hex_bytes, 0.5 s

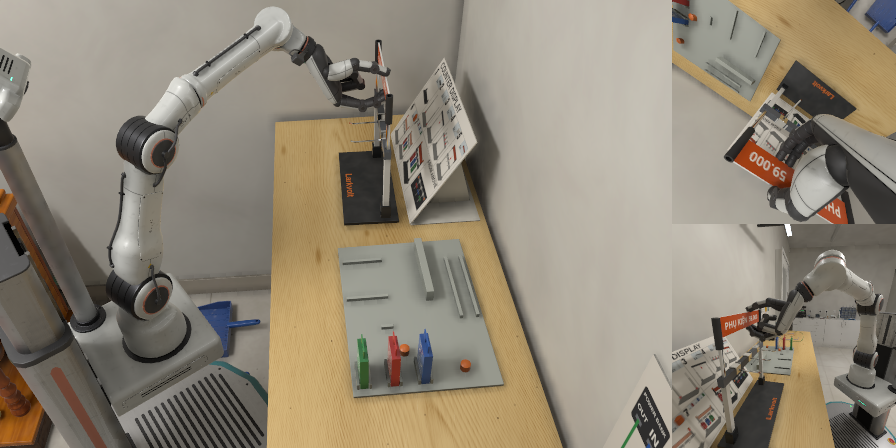R 86 806 1355, 100 5 3, -5 100 1, 44, tips 21 33 176, 34 98 178, 8 99 177, -14 61 79, -31 60 72. Base. Camera 1168, -2 68 73, 100 3 0

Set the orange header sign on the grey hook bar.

813AA081B800800800C91800800800800800800800800800800800800800800800800800800
